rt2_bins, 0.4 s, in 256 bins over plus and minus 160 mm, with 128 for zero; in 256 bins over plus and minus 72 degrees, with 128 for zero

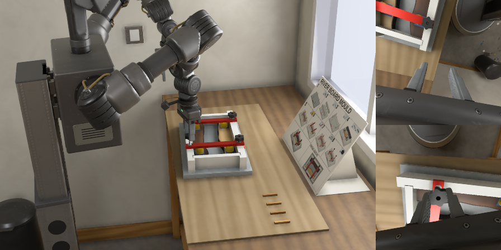R 398 11 1010, 0 0 -100, -14 99 0, 30. L 399 289 1136, 0 0 -100, -99 14 0, 42. Base. Camera -15 -1609 1904, 22 86 -45, 96 -26 -4

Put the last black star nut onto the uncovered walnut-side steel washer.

0 128 128 120 128 128 128 254 128 128 128 128 128 128 157 128 128 128
